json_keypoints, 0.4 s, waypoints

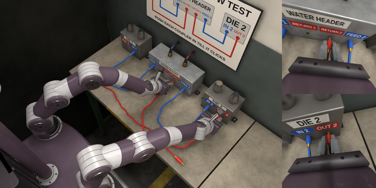R 659 -326 55, 79 1 -61, 2 -100 0, 16. L 651 -27 52, 78 1 -62, 1 -100 0, 17. Base. Camera 41 -517 1117, 36 43 -83, 72 -69 -4
{"right": {"points": [564.1, -327.5, 128.2, 658.9, -307.5, 55.0, 659.5, -344.0, 54.9]}, "left": {"points": [557.1, -28.3, 127.3, 651.0, -45.4, 52.3, 650.5, -8.8, 52.2]}, "base": [0.0, 0.0, 0.000]}

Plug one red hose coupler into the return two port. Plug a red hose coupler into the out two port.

{"right": {"points": [566.2, -327.4, 127.6, 661.4, -315.9, 54.8, 661.7, -335.9, 54.8]}, "left": {"points": [560.5, -30.2, 127.0, 655.0, -38.8, 52.9, 654.7, -18.7, 52.9]}, "base": [-0.1, 0.5, 0.000]}
